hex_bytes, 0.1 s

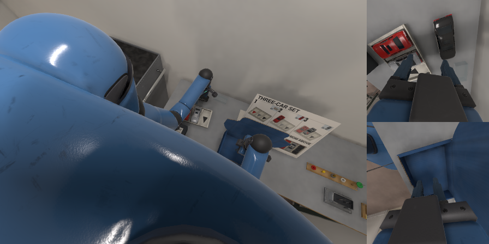R 307 730 146, 5 99 13, 48 -14 87, 27. L 120 798 502, 0 100 -1, 80 1 60, 73. Base. Camera 887, 0 93 38, 100 0 0

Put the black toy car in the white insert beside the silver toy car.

800800800800800800B538738C481B7F780E660381800800800
